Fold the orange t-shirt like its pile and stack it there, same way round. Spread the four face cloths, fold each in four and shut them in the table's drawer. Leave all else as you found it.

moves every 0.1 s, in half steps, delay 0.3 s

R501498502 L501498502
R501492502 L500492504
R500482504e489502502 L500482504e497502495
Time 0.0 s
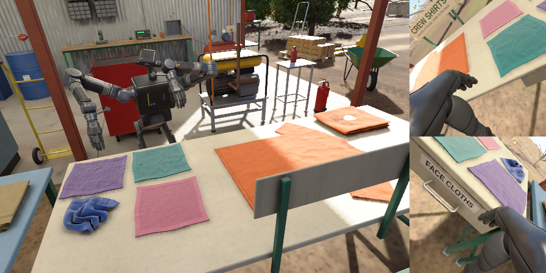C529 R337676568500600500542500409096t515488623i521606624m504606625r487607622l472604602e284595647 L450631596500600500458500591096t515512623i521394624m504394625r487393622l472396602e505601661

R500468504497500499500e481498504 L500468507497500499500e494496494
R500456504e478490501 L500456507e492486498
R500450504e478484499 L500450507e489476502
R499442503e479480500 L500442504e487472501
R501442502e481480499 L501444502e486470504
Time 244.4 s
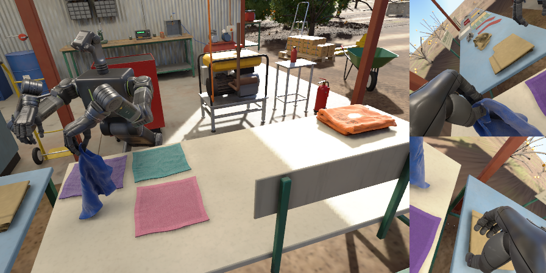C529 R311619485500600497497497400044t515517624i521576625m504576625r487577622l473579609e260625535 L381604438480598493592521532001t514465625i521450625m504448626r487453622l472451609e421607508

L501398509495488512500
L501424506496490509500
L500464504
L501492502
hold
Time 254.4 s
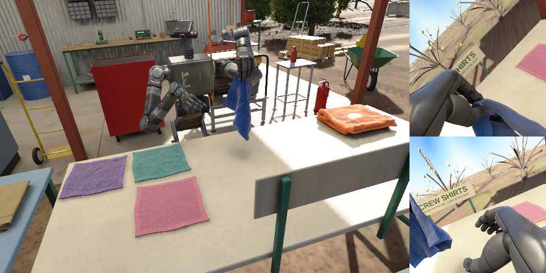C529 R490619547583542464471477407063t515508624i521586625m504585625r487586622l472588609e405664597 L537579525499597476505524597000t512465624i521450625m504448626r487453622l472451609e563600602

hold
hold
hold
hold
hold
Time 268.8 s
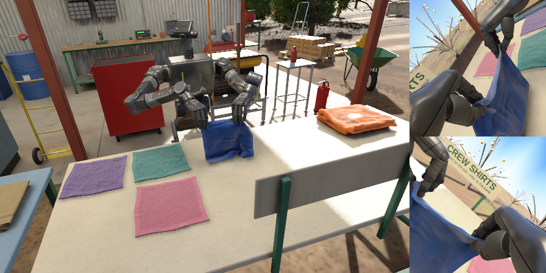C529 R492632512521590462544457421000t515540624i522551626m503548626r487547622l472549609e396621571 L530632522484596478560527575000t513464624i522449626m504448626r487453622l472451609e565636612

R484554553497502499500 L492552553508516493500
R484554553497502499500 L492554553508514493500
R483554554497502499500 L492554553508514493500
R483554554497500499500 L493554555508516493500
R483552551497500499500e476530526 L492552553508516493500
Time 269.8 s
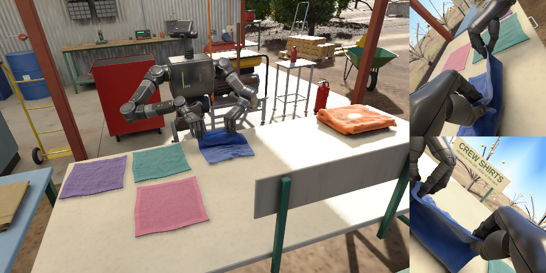C529 R486657537523588459543453423000t515540624i522551626m503548626r487547622l472549609e385637582 L523657546489599491579514560000t514463624i521448626m504448626r487453622l472451609e569651627

R487530538497502499500 L497534539505510493500
R487530538 L497532539505510493500
R488530535497502499500 L497532539505512493500
R487530533 L495532540505512493500
R487528533 L496532537505510493500
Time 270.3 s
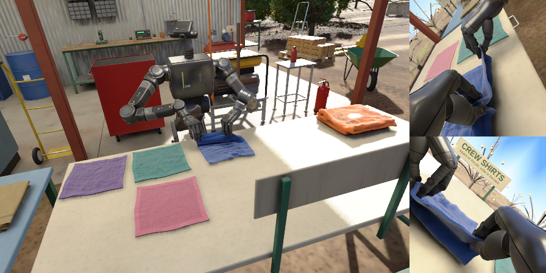C529 R484665546524587457543451424000t515540624i522551626m503548626r487547622l472549609e382643588 L521665555493600495584509554000t514463624i521448626m504448626r487453622l472451609e570655632

R490518522 L501520525
hold
R496498500 L506502506
hold
hold
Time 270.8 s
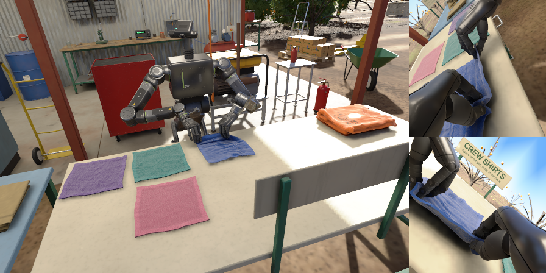C529 R482672553524587457543451424000t515540624i522551626m503548626r487547622l472549609e380647592 L519672562496600498588504548000t514463624i521447626m504448626r487453622l472451609e571657636

R494500501e496496500 L506506506
R495504503e494496501 L506512506
R495508503e495500503 L506518506
R496508500e496502505 L506518506
R496504500e495502503
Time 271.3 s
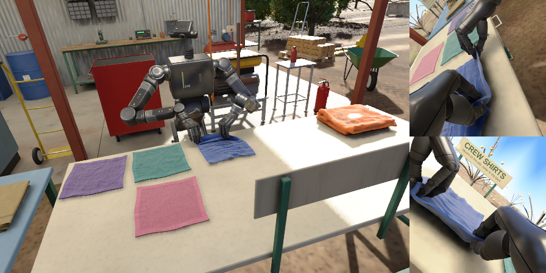C529 R482672553524587457543451424000t515540624i522551626m503548626r487547622l472549609e380646592 L519672562496600498588504548000t514463624i521447626m504448626r487453622l472451609e571658636

Re497500502 L507506505
hold
hold
L510504506502502499500t507458476i496528485l500499501
L514504508t504472487i498515493m500504496r499491501l497491503
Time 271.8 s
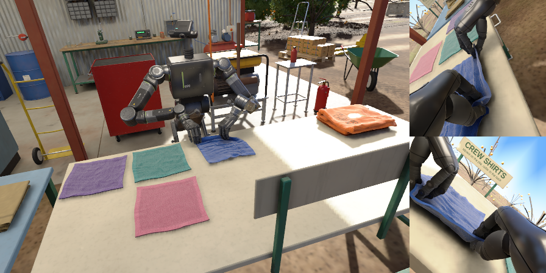C529 R482674554524587457543451424000t515540624i522551626m503548626r487547622l472549609e380647592 L519675563496600497588505548000t514463624i521447626m504448626r487453622l472451609e571659638

L517504509t501504499i500489501m500487500r499475502l497475503
L517502509t501529501i500473499m500470499r498464501l501470501
L517502509500500500500t500536501i501472497m501473499r501475499l501474499
R498498501499500498500 L512500509t500536499i500476495m501477498r502489498
L512502509t500525497i500489498m501490499r502493498l502491498
L511504507500500500500t501517497i500498500m500497500l502495498
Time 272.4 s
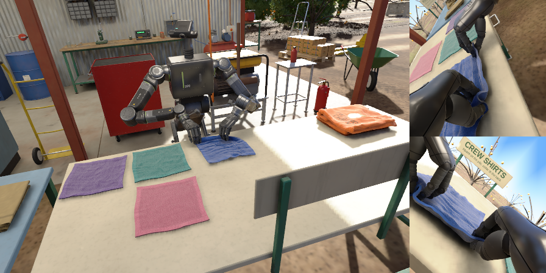C529 R481674553524587457543451424000t515540624i522551626m503548626r487547622l472549609e379647592 L521675564496600498588505548016t515465623i521433628m503435626r486431624l469430612e572658639

L511502507i500503501
L509500508t500500501i500506501r500501500
L509500508t500475502i499514500m500506499r500505500l500505500
L509500508499500503500t502455497i499521498m500511498
L508498507t503452492i499522497m500512498r500505500l500505500
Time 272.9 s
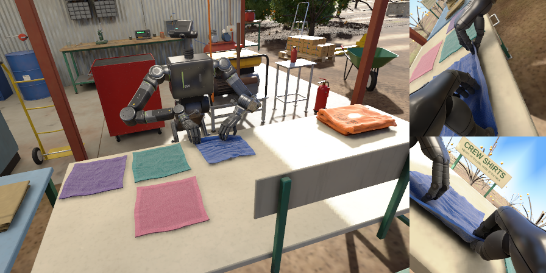C529 R481674553524587456543450424000t515540624i522551626m503548626r487547622l472549609e379647592 L524675565495600497588505548074t516503622i521413625m504413625r488414622l473413609e574658641

L508498507t502470492i500516497m500512499r500508500l500507500
L510498506t500491497i500511498m500512499r500512500l500512500
L510498506498500501500t499506503i500506500m500509501r500516500l500516500
L510498506t499510504i500504501r500513500l500513500
L510498506t499509503m500503501r500510500l500509500
